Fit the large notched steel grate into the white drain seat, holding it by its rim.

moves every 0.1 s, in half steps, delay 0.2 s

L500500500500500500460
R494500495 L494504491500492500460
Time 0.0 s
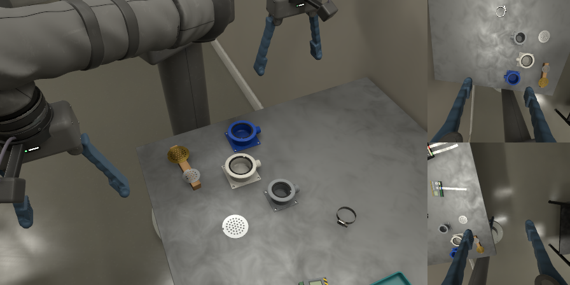C548 R442609321500600500405500468124e490569385 L532621416500600500405500468124e584557482

R487500488 L486512478502480501460
R468500472 L472526450504458501500
R451500455 L457542419508432503460
R442500448 L444556397508412506460
R445502450 L438562385507404508460
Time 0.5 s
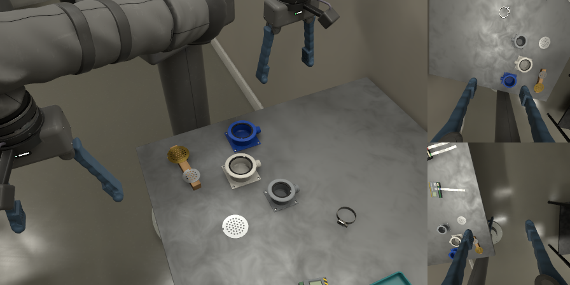C548 R439608319500600500405500468124e488569383 L530624411499600502412500453090e582558478

R462500465 L438566385504402508460
R475500477 L438568385503400510460
R487500488 L438572388500400510500
L440574389500400510500
L441578390497400510500e435588440
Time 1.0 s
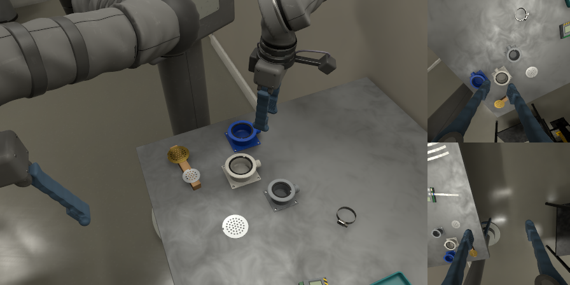C548 R430609310500600500405500468124e478568374 L516638387491599504465501406040e568570456

L443584392496400509500
L446590394493400510500
L450596399493402510500
R500500500 L454604410491412509500
L463612426492428507500
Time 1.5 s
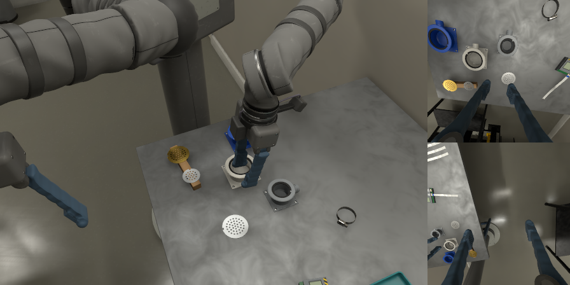C548 R429609310500600500405500468124e477568374 L503658361484598493545501411040e550592441

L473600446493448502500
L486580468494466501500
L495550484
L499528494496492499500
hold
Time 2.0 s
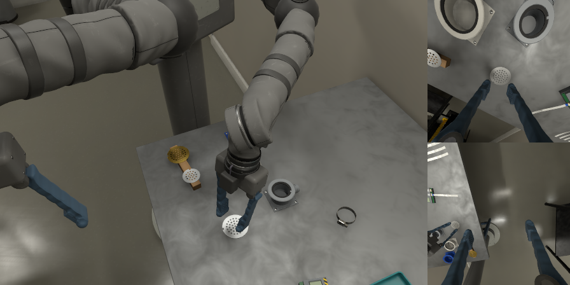C548 R429609309500600500405500468124e477568374 L497677350485598484575501434040e538605438

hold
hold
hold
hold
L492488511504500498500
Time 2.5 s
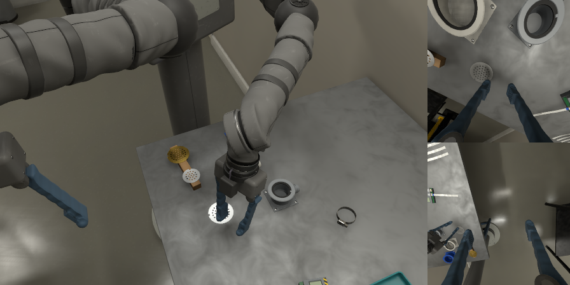C548 R429609309500600500405500468124e477568374 L497679350486597483576500435040e539606438

L480482525508500493500
L460494545509500491500
L450518558510498490500
L460526548
L478520526
